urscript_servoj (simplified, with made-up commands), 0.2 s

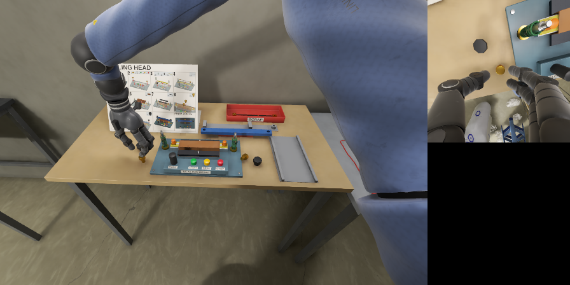R joints 120 -6 -116 97 -58 26 -51, 648 247 77, -1 -1 -100, -42 -91 1, 36, tips 0 -30 177, 15 29 178, -15 28 178. Torso joints 602. Base. Head -4 43. Camera 139 -5 573, 72 -5 -69, -7 -100 0
servoj([2.0861, -0.1045, -2.0209, 1.6922, -1.0115, 0.4567, -0.8986])
rq_move(195)
set_thumb([0.000, -0.030, 0.177])
set_index([0.015, 0.029, 0.178])
set_middle([-0.015, 0.028, 0.178])
set_torso([0.602])
set_base([0.000, 0.000, 0.0000])
set_head([-0.0705, 0.7576])

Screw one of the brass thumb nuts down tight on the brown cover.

servoj([2.0862, -0.1093, -2.0414, 1.7029, -0.9792, 0.4381, -0.9348])
rq_move(196)
set_base([0.000, 0.000, 0.0004])
